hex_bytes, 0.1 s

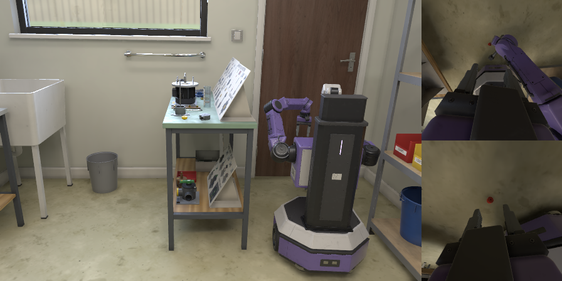R 671 1070 2204, -14 99 -9, 83 7 -56, 50. L 639 680 2216, 0 100 0, 97 0 -25, 60. Base. Camera 1248, 1 32 95, 100 -2 0

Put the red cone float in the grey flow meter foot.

7D67FC88782A7CB8DD77A8008008008008008005C9800800800
